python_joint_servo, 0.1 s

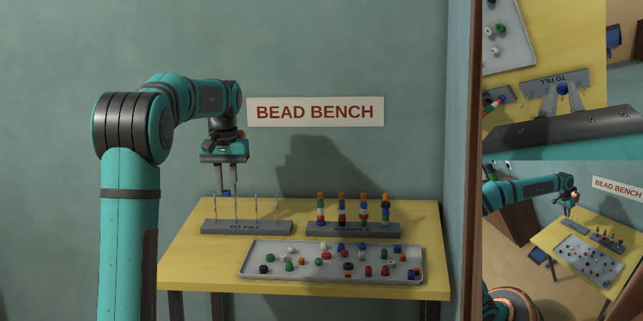R joints 21 13 90 0 77 -3, 741 -261 121, 0 0 -100, 31 95 0, 21. Camera -1025 -99 757, 95 -11 -30, -13 -99 -5
arm.servo_j([0.366, 0.234, 1.564, -0.002, 1.342, -0.053])
arm.gripper.move(0.021)

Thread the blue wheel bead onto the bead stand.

arm.servo_j([0.322, 0.285, 1.493, 0.003, 1.360, -0.011])
arm.gripper.move(0.016)
